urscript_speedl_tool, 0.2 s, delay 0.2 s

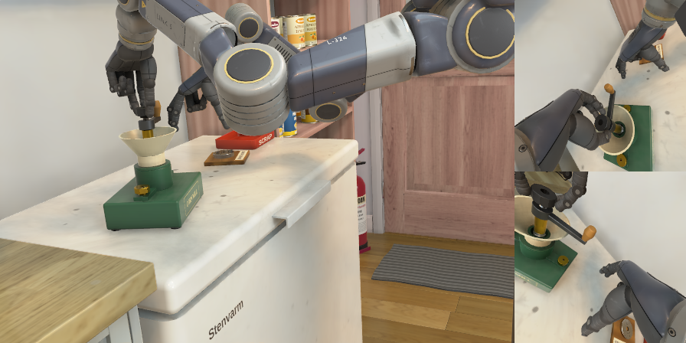R -143 223 1189, 0 100 0, -99 0 16, 96, tips 15 -12 123, 24 105 124, 6 106 125, -10 40 66, -21 39 60. L -222 152 1025, 0 100 0, 50 0 -87, 30, tips 15 -24 125, 23 -69 125, 6 -68 125, -10 -40 66, -21 -39 59. Base. Camera 1208, -2 27 96, 100 8 0

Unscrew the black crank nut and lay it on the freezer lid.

speedl(in_tool([0.000, 0.000, 0.000, 0.00, 0.00, 0.00]), a=5) # right
rq_move(0) # right
set_thumb([0.000, 0.000, 0.000]) # right
set_index([0.000, 0.000, 0.000]) # right
set_middle([0.000, 0.000, 0.000]) # right
set_ring([0.000, 0.000, 0.000]) # right
set_little([0.000, 0.000, 0.000]) # right
speedl(in_tool([0.001, -0.001, 0.001, -0.02, -0.03, -1.99]), a=5) # left
rq_move(180) # left
set_thumb([0.000, 0.000, 0.000]) # left
set_index([0.000, 0.022, 0.003]) # left
set_middle([0.000, 0.000, 0.000]) # left
set_ring([0.000, 0.000, 0.000]) # left
set_little([0.000, 0.000, 0.000]) # left
set_base([0.000, 0.000, 0.00])
